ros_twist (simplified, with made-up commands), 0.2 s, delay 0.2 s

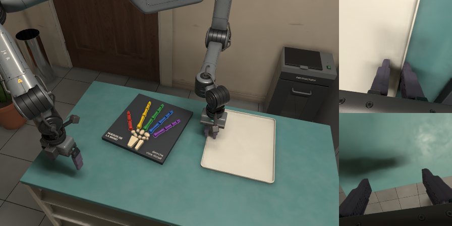R 301 -523 94, 0 0 -100, 70 72 0, 94. L 364 32 19, -1 0 -100, -66 -75 1, 24. Base. Camera 948 -439 892, -63 30 -72, 43 90 0

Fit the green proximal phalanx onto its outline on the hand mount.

right_twist: {linear: {x: 0.000, y: 0.000, z: 0.000}, angular: {x: 0.00, y: 0.00, z: 0.00}}
right_gripper: {position: 0.094}
left_twist: {linear: {x: 0.000, y: 0.000, z: 0.000}, angular: {x: 0.00, y: 0.00, z: 0.00}}
left_gripper: {position: 0.024}
cmd_vel: {linear: {x: 0.000, y: 0.000}, angular: {z: 0.00}}
